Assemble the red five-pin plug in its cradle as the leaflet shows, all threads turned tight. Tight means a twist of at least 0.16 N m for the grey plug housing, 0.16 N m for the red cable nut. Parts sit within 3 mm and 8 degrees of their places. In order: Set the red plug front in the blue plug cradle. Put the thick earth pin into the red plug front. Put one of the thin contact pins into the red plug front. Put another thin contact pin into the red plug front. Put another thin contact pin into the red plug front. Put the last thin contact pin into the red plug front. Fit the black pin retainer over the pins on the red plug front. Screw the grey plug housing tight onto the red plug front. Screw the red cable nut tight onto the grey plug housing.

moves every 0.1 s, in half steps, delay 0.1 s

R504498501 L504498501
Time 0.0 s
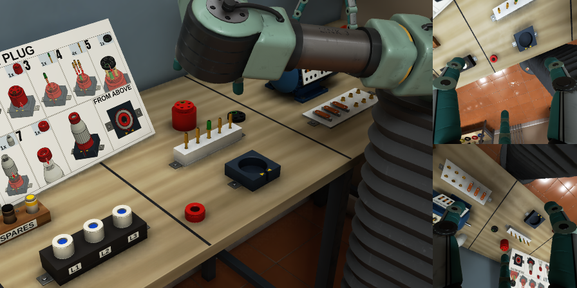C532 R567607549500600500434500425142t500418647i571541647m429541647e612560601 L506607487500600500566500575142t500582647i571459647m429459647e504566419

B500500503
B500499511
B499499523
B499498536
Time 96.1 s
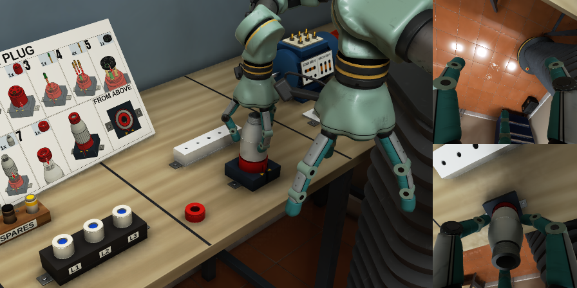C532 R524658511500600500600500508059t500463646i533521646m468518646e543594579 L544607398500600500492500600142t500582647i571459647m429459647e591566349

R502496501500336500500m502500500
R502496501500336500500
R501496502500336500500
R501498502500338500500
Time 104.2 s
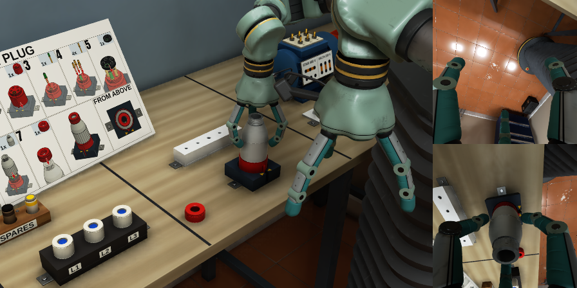C532 R524654511500600500505500400066t500460646i536520646m465522646e545603578 L544607398500600500492500600142t500582647i571459647m429459647e591565349

R496400493500474500500i496498500m503497500
R486408481500448500500i496498500m504497500
R464434456500416500500t500500501i499499500m501499500
R445466431500392500500t500508498i489494497m511493497
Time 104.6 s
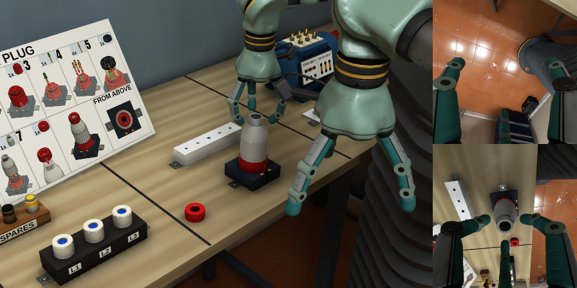C532 R523640509500600500520500402058t500464646i532519646m468519646e541591575 L544607398500600500492500600142t500582647i571459647m429459647e591565349

R429502412500374500500t500502500i498499500m501499500
R420530402500364500500t500509498i489493497m511493497
R420552402500358500500t500497501i503502501m496502501
R423566406501356502500i503502501
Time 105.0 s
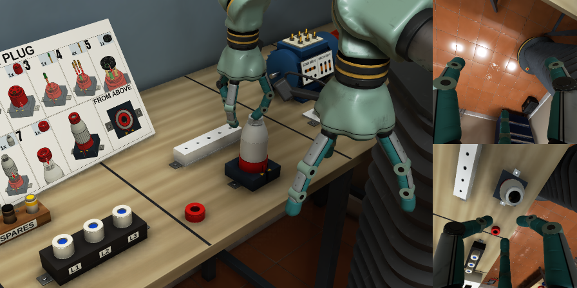C532 R514639498501600500568499427047t500468646i527516645m473516645e537586565 L544607398500600500492500600142t500582647i571459647m429459647e591565349

R427578413499356502500
R433588419499356502500m497502501
R439600426498356501500
R446608436498358501500
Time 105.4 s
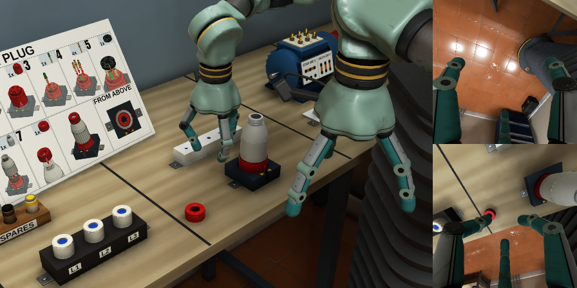C532 R501652482501600500600499503054t500465646i530517646m470517646e533588543 L544607398500600500492500600142t500582647i571459647m429459647e591565349

R459604451499374502500
R475592470499394502500
R487562485499428502500
R497536497
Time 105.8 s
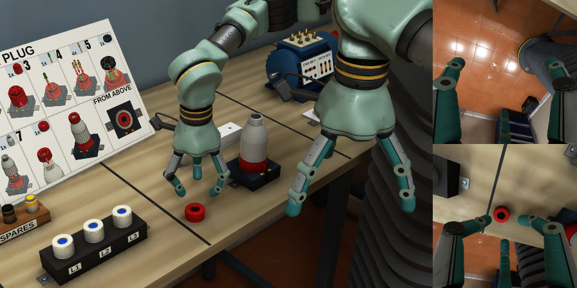C532 R494668475501600501578499563054t500465646i530517646m470518646e534594531 L544607398500600500492500600142t500582647i571459647m429459647e591565349

R502512499
hold
hold
hold
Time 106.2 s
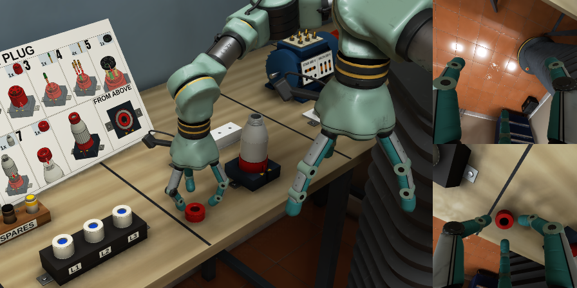C532 R494671474500600500570499572054t500465646i530517646m470518646e534595530 L544607398500600500492500600142t500582647i571459647m429459647e591565349

hold
R502512501
R502526501e507530488
R502542501
R502546501t500503500i497498500m503498500
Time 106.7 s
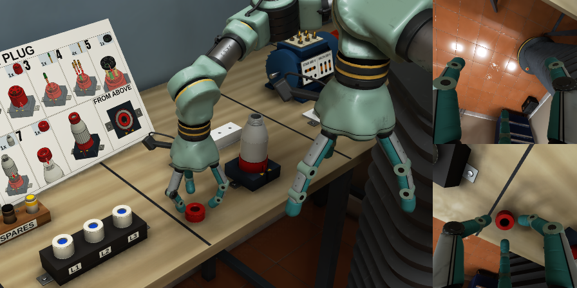C532 R494672474500600500570499572054t500465646i530517646m470518646e534596529 L544607398500600500492500600142t500582647i571459647m429459647e591565349

R502536501t500511500i491495500m510494500
Rt500508498i490494497m510494497
Rt500501500i498499500m502499500
Rt500502500i499499500m501500500
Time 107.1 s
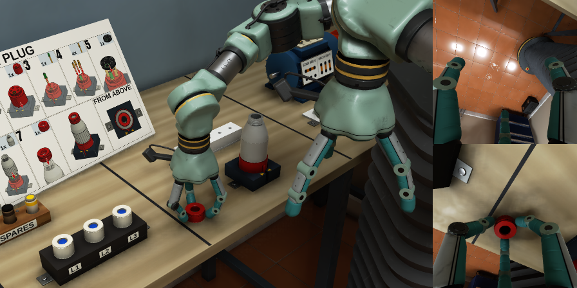C532 R494679474500600500570499572038t500473646i523513646m477513646e535601528 L544607398500600500492500600142t500582647i571459647m429459647e591565349

Rt500513496i484491494m516491494
R503498503t500526489i470483482m531482482
Rt500531483i463479473m537478473
R503492503498496501500m536479473
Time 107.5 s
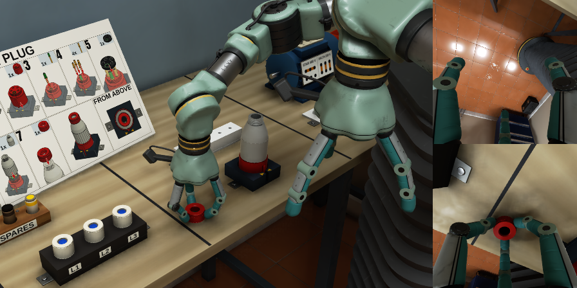C532 R494679474500600500570499572034t500475646i522512645m478512646e535602528 L544607398500600500492500600142t500582647i571459647m429459647e591565349

R506470507498480501500t500529484i465480475m535480474
R507444510498458501500
R516420520500428500500
R525406530500404500500
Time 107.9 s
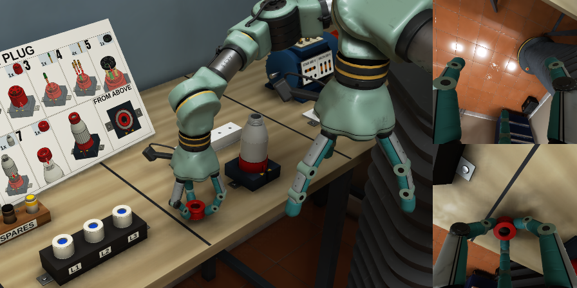C532 R494675474500600500561500580034t500475645i521513645m478513645e534597531 L544607398500600500492500600142t500582647i571459647m429459647e591565349

R536400544500388500500
R544402552500380500500
R550406558499378498500
R553410562502376499500
